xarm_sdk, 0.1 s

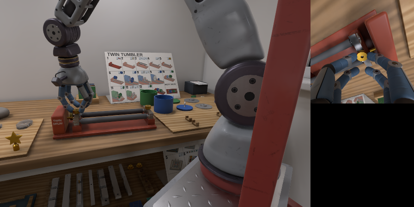R 812 97 84, 10 -16 -98, 85 52 0, 19, tips 18 -18 147, 18 18 147, -18 13 145, -18 -15 145. Base. Camera 205 420 290, 60 -75 -28, -78 -63 3
arm.set_servo_cartesian([812.0, 96.5, 84.2, -179.9, 10.9, 121.5])
arm.set_gripper_position(130)
arm.move_thumb(18.4, -17.6, 146.5)
arm.move_index(18.4, 17.7, 146.9)
arm.move_middle(-18.4, 13.4, 145.4)
arm.move_ring(-18.4, -14.5, 145.1)
base.move(0.0, 0.0, 0.0)

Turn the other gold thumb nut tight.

arm.set_servo_cartesian([809.4, 94.5, 84.2, -179.9, 10.9, 110.5])
arm.set_gripper_position(21)
arm.move_thumb(18.4, -8.6, 142.6)
arm.move_index(18.4, 3.7, 140.9)
arm.move_middle(-18.4, 4.4, 141.4)
arm.move_ring(-18.4, -5.5, 141.1)
